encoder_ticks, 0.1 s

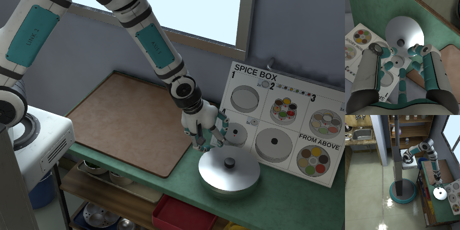R joints 47 30 124 1 2 -110, 423 -388 203, 28 -31 -91, 49 86 -14, 50, tips 0 -33 146, 31 -10 147, 19 27 146, -19 27 146, -31 -10 146. Torso joints 861. Base. Camera -487 -674 1101, 69 31 -65, 41 -91 0
2583,2386,3454,2056,2071,799,50,0,-33,146,31,-10,147,19,27,146,-19,27,146,-31,-10,146,861,0,0,2048

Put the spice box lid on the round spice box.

done
